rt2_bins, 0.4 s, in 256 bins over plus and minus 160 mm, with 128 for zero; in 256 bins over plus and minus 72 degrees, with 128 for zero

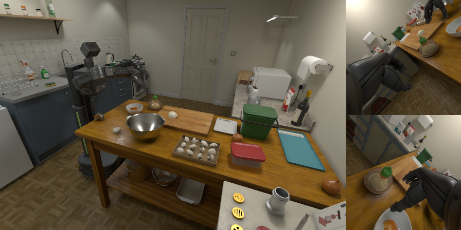R 566 -55 186, 10 1 -99, 99 0 10, 70, tips 13 -2 105, 17 81 105, 3 81 106, -11 81 102, -23 81 89. L 483 249 217, 19 -9 -98, -89 41 -21, 36, tips 13 -15 105, 18 -63 105, 4 -63 105, -11 -64 102, -23 -66 92. Base. Camera 1034 -1445 693, -12 88 -46, 99 15 3

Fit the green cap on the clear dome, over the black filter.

0 120 123 129 128 128 128 32 128 128 128 128 128 128 128 128 128 128 128 128 128 128 128 128 128 128 128 128 128 141 128 128 128 128 128 128 128 128 128 128 128 128 128 128 128 128 128 128
